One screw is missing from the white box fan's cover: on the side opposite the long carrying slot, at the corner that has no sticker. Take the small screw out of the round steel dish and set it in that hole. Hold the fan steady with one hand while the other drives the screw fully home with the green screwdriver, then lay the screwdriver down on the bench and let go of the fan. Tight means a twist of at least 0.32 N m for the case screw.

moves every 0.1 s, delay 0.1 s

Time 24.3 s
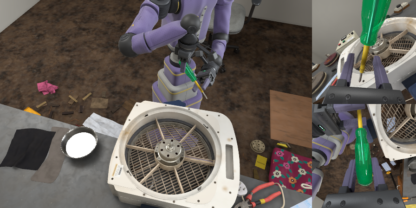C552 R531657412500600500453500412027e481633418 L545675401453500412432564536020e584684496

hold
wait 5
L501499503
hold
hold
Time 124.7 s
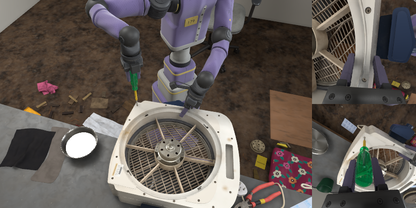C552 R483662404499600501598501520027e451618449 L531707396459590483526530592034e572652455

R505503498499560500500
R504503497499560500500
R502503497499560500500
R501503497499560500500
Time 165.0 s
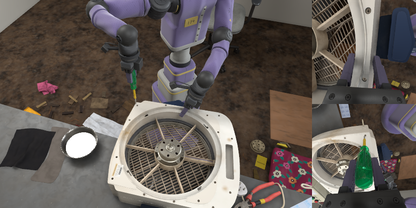C552 R479657400500600501520499598027e451617448 L531706396460590483527529592033e573652455

R458489489499458501500
R460498477498458505500
R468507465496459509500
R476516459493461512500
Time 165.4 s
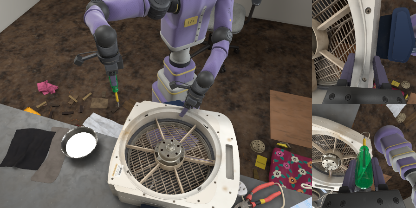C552 R463656389495600498458500591027e453620444 L531706396460590483526529592033e573652455

R482522458489463513500
R488528459487466513500
R493533461485469513500
R493537467483473512500
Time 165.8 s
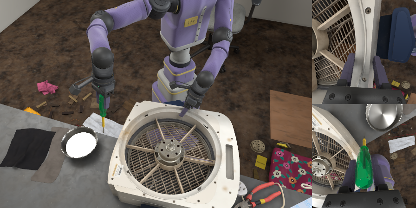C552 R457669370483595475418501557027e456626438 L531706396460590483526530592033e573652455

R492540473481477511500
R490543479479481509500
R490543484479484508500
R492538488483487506500
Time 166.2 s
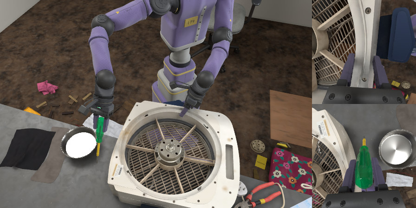C552 R452689359483581443405501530027e456629438 L531706396459590483526530592033e573652455

R495533491487490505500
R497527494491494503500
R499523498494498502500
R501521507495500502500
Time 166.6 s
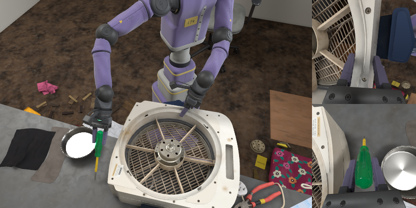C552 R450702355485571431402499520027e459638436 L531706396459590483526530592033e573652455

R503520515494500501500
R504517516495500500500
R506516513498500500500e501518509
R507515511498499500500e501525514
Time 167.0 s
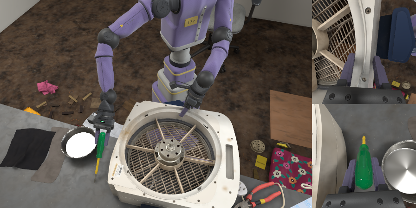C552 R451709359484565426402499521027e459644440 L531706396459590483526530592033e573652455

R506515512497499500500e504534521
R504518514496500500500e512544526
R500522515495500501500e521547524
R499525514495501501500e526540516
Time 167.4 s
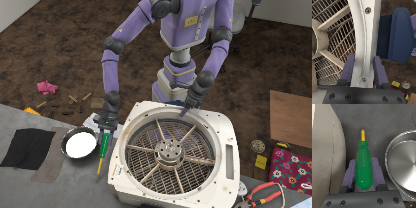C552 R452717363484559421402500520027e463662450 L531706396459590483526530592033e573652455

R501524512496501501500e525528506
R502519508498501501500e520517498
R502514505499501501500
R502512504499501500500
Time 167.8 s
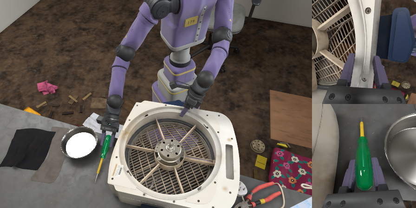C552 R452726366483554418402500520027e472671452 L531706396459590483526530592033e573652455

R502510504499500500500
hold
hold
hold
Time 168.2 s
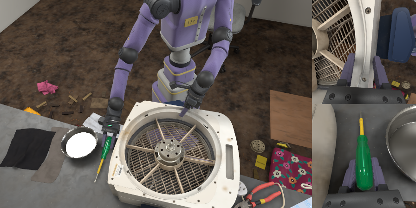C552 R452729367483552417402500520027e474671451 L531706396459590483526530592033e573652455

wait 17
R502500503501500500515
hold
hold
hold
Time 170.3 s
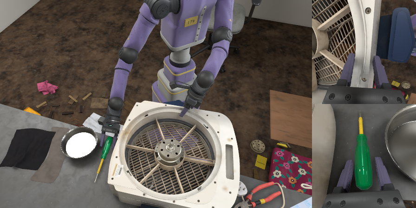C552 R452729367482553417402500521041e474672451 L531706396459590483526530592033e573652455

hold
R502499501500500500500
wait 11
L501499502498500501517
hold
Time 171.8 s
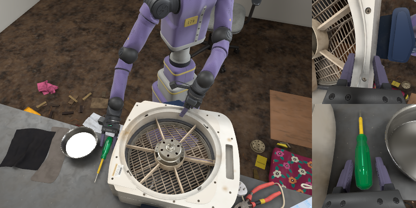C552 R452729367482553417402500521041e474672451 L531706396459590482527530592033e573652455

hold
L500499502499499500500
hold
hold
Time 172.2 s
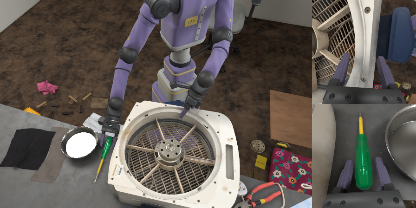C552 R452729367482553417402500521041e474671451 L531706396459589482526531592050e573653455

L501499502
hold
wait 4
L500499501
hold
